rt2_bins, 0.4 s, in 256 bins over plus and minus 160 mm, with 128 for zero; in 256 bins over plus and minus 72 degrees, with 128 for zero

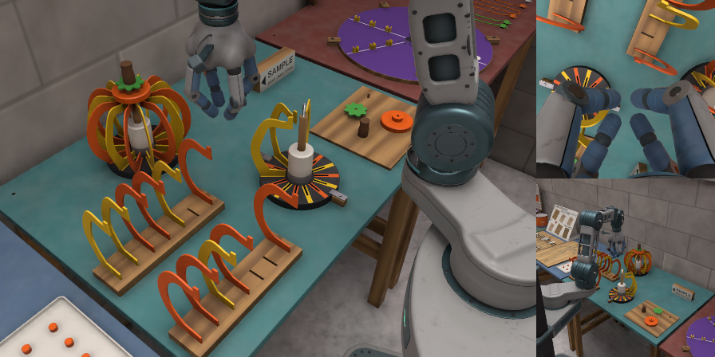R 540 -133 234, 0 0 -100, 73 -68 0, 22, tips 0 -21 157, 21 0 157, 0 21 157, -21 0 157. Base. Camera 249 542 748, 22 -70 -69, -95 -30 1

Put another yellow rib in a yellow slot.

0 172 183 117 128 128 100 219 128 128 128 128 128 128 128 128 128 128 128 128 128 128 128
